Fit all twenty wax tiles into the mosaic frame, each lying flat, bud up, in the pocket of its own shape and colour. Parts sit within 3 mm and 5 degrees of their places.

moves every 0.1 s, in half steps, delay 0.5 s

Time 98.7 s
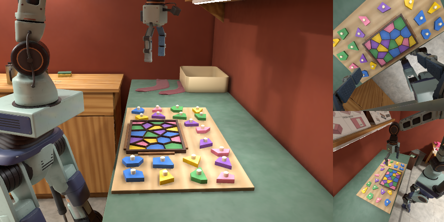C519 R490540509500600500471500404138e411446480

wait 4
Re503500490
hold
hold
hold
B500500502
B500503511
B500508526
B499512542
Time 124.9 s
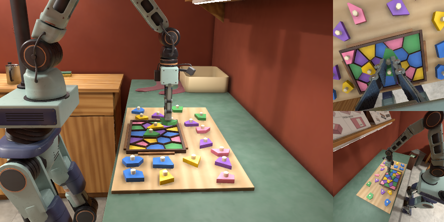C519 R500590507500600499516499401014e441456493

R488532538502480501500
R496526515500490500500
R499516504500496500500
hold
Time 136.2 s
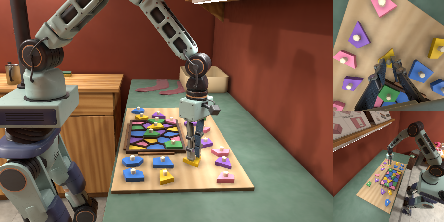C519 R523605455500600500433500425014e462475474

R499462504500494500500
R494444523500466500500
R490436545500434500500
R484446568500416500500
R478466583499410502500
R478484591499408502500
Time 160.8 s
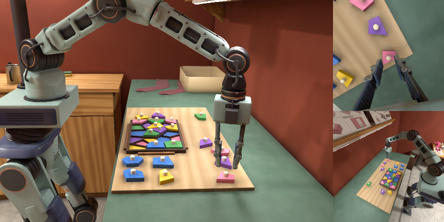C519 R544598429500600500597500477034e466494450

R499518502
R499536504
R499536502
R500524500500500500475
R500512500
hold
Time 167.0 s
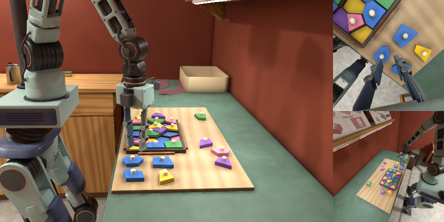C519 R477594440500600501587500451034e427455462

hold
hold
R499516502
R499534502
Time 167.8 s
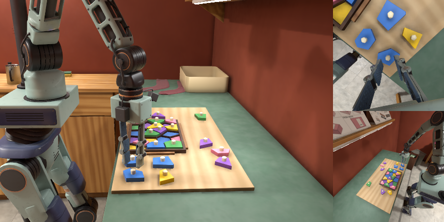C519 R476600430500600500588500452034e430459454

hold
hold
hold
hold
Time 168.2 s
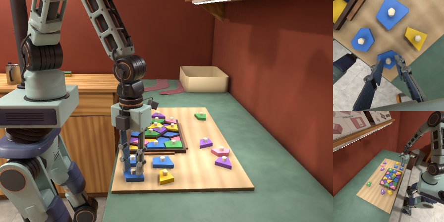C519 R476605431500600500588500452025e433462452

R500484500
R503464505500504500500
R508442523500526500500
R517434546499552502500
R525446569499566502500
R531466585500572500500
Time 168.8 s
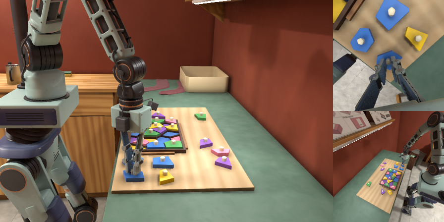C519 R476604430500600500588500452014e432461452

R534486592502574501500
R535496596502572501500
R535502596502572501500
R536500599502576499500
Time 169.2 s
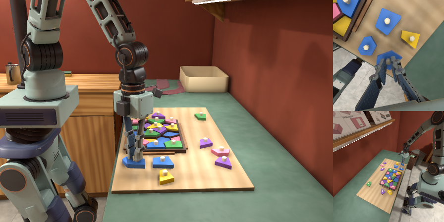C519 R479592437500600499572499431014e429454464

R535500596501574498500
R535500596500574500500
R536502597502574501500
R536502597502574499500
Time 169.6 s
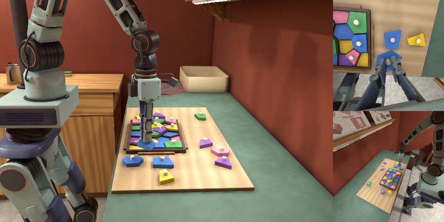C519 R487589458500600499525499403014e432453476

R536506597501574498500
R533512594500572500500
R528522580500566500500
R523532562502556499500
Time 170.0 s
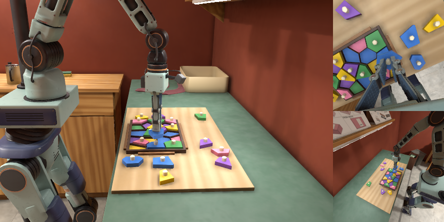C519 R495590482499600499464499407014e437454487

R514532535502536499500
R505526512501520498500e517512505
R501514502
hold
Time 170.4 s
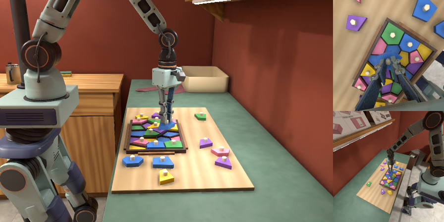C519 R502592499499600499425499434014e444458499

hold
hold
hold
R500510500
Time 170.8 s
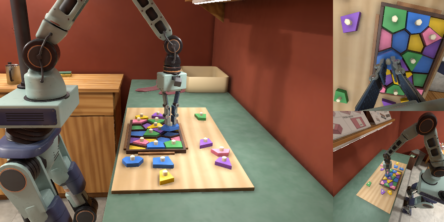C519 R505598506500600499411500454014e448461502

R500520500
R500524500
R500520500
R500514500
R500510500500500500510
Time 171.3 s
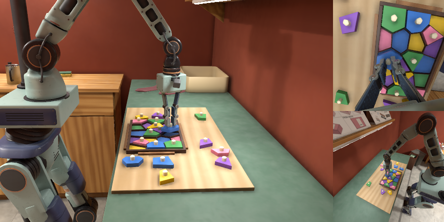C519 R505598506500600499411500454014e448462502

R500506500500500500509
hold
hold
hold
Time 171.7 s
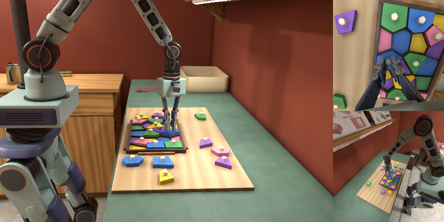C519 R505603506500600499411500454014e451464502

hold
R500484500
R503468497500498500500
R525458484500484500500
R551460470500470500511
R570472461500458500500
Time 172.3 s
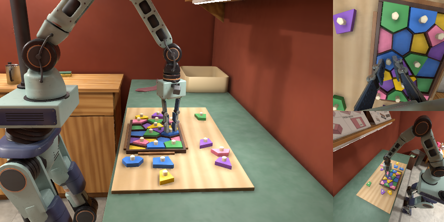C519 R505604506500600499411500454023e451464502

R576486456500452500500
R580498455500450500500
R580504455500450500500
R570512461500456500500
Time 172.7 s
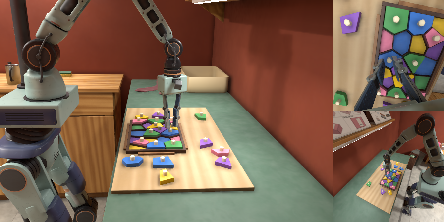C519 R509597504501600499416500446023e450462499

R556516467501464498500
R539518479501474498500
R520516489501484498500
R507510496501492498500
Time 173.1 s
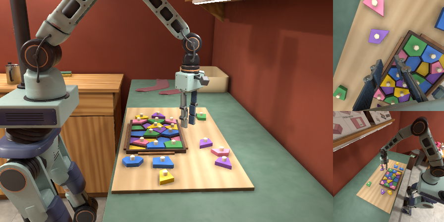C519 R525594494500600499440500420034e459470491

hold
hold
hold
R501516502
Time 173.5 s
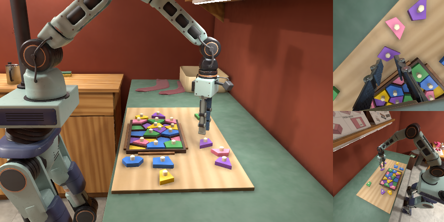C519 R536598488499600500461500408034e465477487

R501532502
R500534500
R500524500498500499475
R500512500
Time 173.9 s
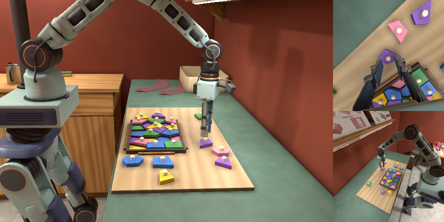C519 R537599487500600500463500407034e465477486

R500506500500500500500
hold
hold
hold
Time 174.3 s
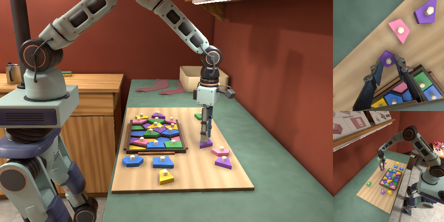C519 R537605488500600499463500407031e468480487

hold
hold
R499484502
R497464503
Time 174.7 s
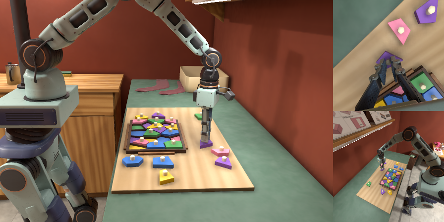C519 R537605488500600500463500407014e468480487

R482444514500492500500
R462434527500484500500
R441444542500480500500
R426464553499480502500
R419484557499478502500
R418494559499478502500
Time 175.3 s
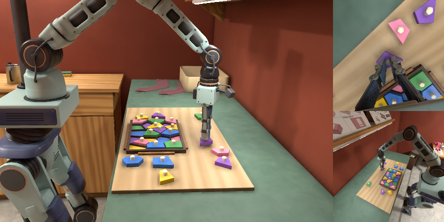C519 R535598489500600500465500406014e464476487

R418500559499480502500
R418500559499480502500
R416500558501478502500
R419500557501478502500
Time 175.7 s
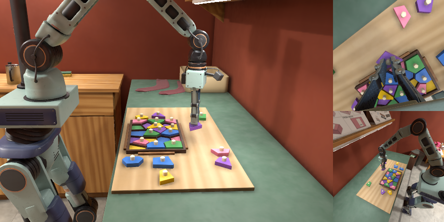C519 R522590498501600500478500402014e452464491

R419506557499480502500
R421512558499480502500
R433522550502482501500
R447532538502484501500
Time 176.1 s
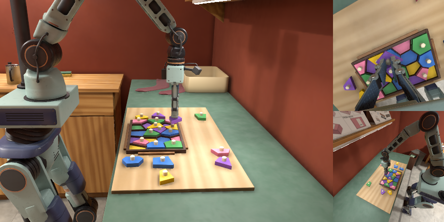C519 R502590513501600499496499400014e442457496

R470532521501490502500
R487526509499496502500
R498516501500498500500
hold
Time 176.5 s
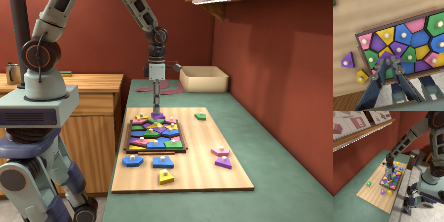C519 R487592524500600499510499401014e436454500

hold
hold
R501510498
R501520498
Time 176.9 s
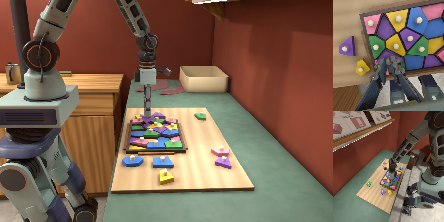C519 R481598528500600499517499401014e438456502

R500524500
R502520501
R500514500
R500510500500500500510
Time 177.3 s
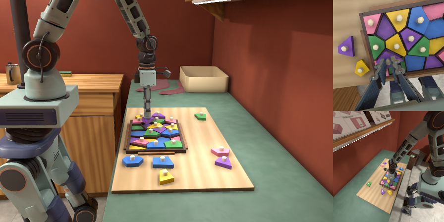C519 R481598528500600500517500401014e439456503

R500504500500500500509
hold
R500500500
hold
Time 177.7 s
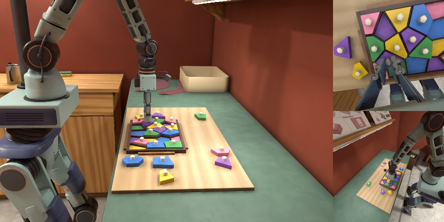C519 R481603527500600500517500401014e442458504

hold
R500486500
R501470504
R508460525500498500500
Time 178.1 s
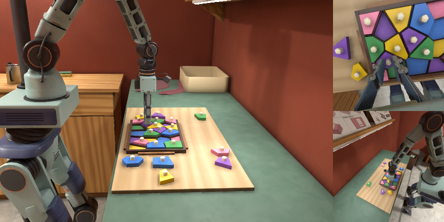C519 R481604527500600500517500401023e443458504

R514460547500496500511
R522470566500494500500
R525484577500494500500
R526496583500494500500
R526504581500494500500
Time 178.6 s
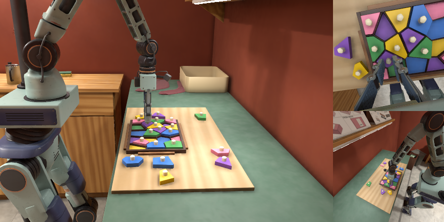C519 R481600528500600500517500401023e439456503

R521512570502494501500e532528527
R518516557502496501500
R513518537
R505516520501498498500
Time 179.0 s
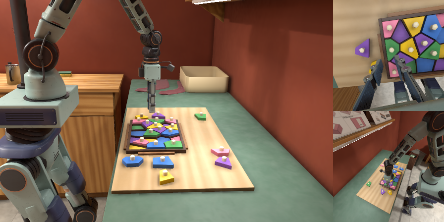C519 R487594543500600499521499402034e441459510

R502510507
hold
hold
hold
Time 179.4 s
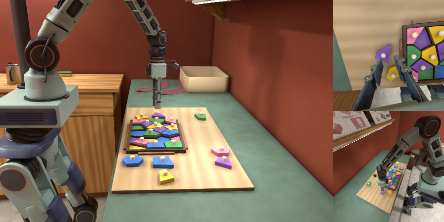C519 R491597558500600499524499403034e447465516

R500516500
R500532500
R500532500
R500522500500500500475
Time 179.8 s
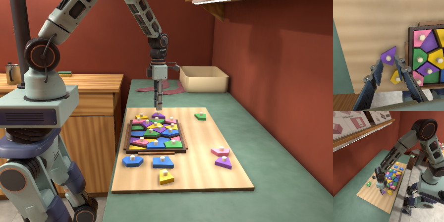C519 R492599559500600499525499403034e448465517

R500512500
R500506500
hold
R500500500
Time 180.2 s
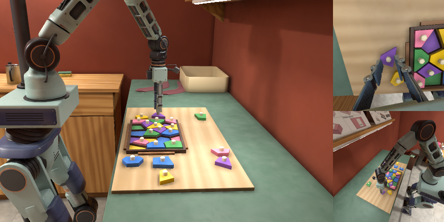C519 R492604559500600499525499403034e450468518

hold
hold
hold
hold
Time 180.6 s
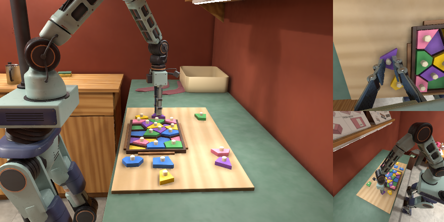C519 R492605559500600499525499403014e451469519

R500482500
R499464496500502500500
R492444475500518500500
R486434451500538500500
R480444428499548502500
R476466413499550502500
R474486404499552502500
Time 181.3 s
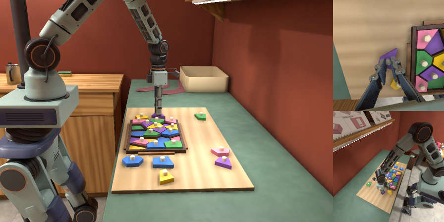C519 R492603559501600500525499403014e449467518

R473496400499552502500
R472500402498552499500
R473502400498552499500
R473500400498552501500
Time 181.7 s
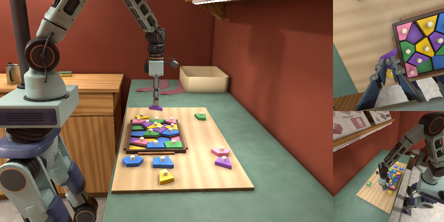C519 R487590544500600500492500400014e438457509

R473500400499552502500
R472506402500552500500
R472512402498552499500
R478522418498544501500
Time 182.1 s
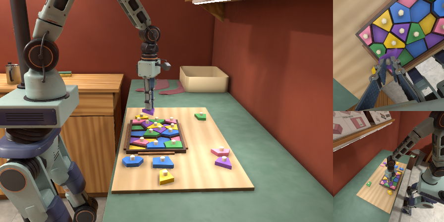C519 R481590522501600500454500411014e430451502

R483530438498538501500
R491532463498524501500
R495526486498512499500
R499516498500506500500
